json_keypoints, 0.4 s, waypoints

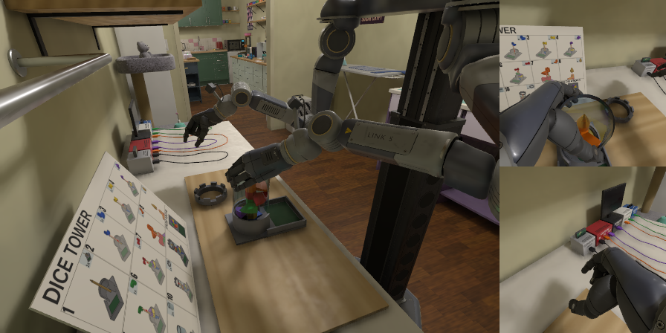R 562 -314 174, 56 28 -78, 47 -88 2, 34, tips 15 13 124, 15 81 126, 6 43 74, -10 40 66, -21 39 59. L 451 -1 181, 5 -65 -75, -100 -2 -6, 96, tips 15 13 122, 21 -104 125, 4 -98 126, -12 -95 122, -28 -95 107. Base. Camera 628 560 502, -27 -85 -46, -95 32 -4
{"right": {"points": [494.9, -348.0, 266.9, 549.8, -290.1, 173.3, 575.1, -338.2, 174.2], "thumb": [14.6, 12.9, 124.4], "index": [14.7, 81.2, 125.8], "middle": [6.4, 43.4, 74.1], "ring": [-9.7, 40.1, 65.7], "little": [-21.4, 38.8, 59.4]}, "left": {"points": [444.2, 76.9, 271.3, 392.8, -2.4, 177.3, 508.6, -0.6, 184.1], "thumb": [15.3, 13.0, 122.2], "index": [21.1, -104.0, 124.8], "middle": [4.1, -97.6, 125.8], "ring": [-12.2, -95.1, 122.0], "little": [-27.9, -95.4, 106.9]}, "base": [0.0, 0.0, 0.000]}

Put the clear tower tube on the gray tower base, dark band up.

{"right": {"points": [494.9, -348.1, 266.8, 549.8, -290.1, 173.2, 575.1, -338.3, 174.1], "thumb": [14.4, 12.6, 124.4], "middle": [6.4, 43.3, 73.2], "ring": [-9.7, 40.1, 65.6], "little": [-21.2, 38.9, 58.5]}, "left": {"points": [442.3, 77.2, 257.7, 396.8, -1.8, 163.8, 501.2, -0.3, 170.1], "thumb": [15.1, 1.0, 124.9], "index": [21.0, -95.7, 127.1], "middle": [4.1, -88.9, 125.6], "ring": [-12.6, -94.1, 121.3], "little": [-28.2, -97.5, 106.1]}, "base": [0.3, -0.3, 0.000]}
